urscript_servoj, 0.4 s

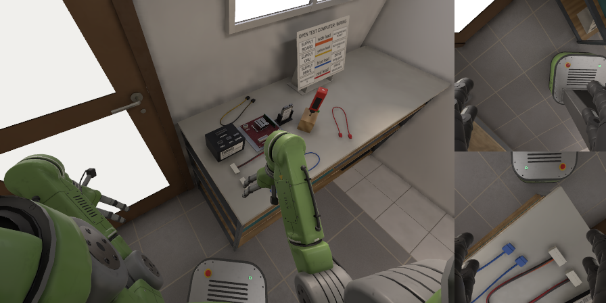R joints -18 -46 89 74 106 164 33, 374 -102 987, 0 0 -100, 0 100 0, 126, tips 18 -74 147, 18 74 147, -18 74 147, -18 -74 147. L joints 53 -51 90 79 106 164 142, 254 433 986, 0 0 -100, 0 -100 0, 126, tips 18 74 147, 18 -74 147, -18 -74 147, -18 74 147. Torso joints 755. Base. Camera 103 10 1592, 58 5 -81, 9 -100 0
servoj([-0.3076, -0.7999, 1.5612, 1.2986, 1.8471, 2.8598, 0.5840]) # right
rq_move(0) # right
set_thumb([0.018, -0.074, 0.147]) # right
set_index([0.018, 0.074, 0.147]) # right
set_middle([-0.018, 0.074, 0.147]) # right
set_ring([-0.018, -0.074, 0.147]) # right
servoj([0.9297, -0.8841, 1.5690, 1.3748, 1.8452, 2.8612, 2.4866]) # left
rq_move(0) # left
set_thumb([0.018, 0.074, 0.147]) # left
set_index([0.018, -0.074, 0.147]) # left
set_middle([-0.018, -0.074, 0.147]) # left
set_ring([-0.018, 0.074, 0.147]) # left
set_torso([0.755])
set_base([0.000, 0.000, 0.0000])

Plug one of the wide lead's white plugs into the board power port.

servoj([-0.3041, -0.7985, 1.5604, 1.2974, 1.8490, 2.8590, 0.5819]) # right
servoj([0.9264, -0.8860, 1.5690, 1.3773, 1.8438, 2.8617, 2.4889]) # left
set_base([-0.002, 0.059, -0.0534])
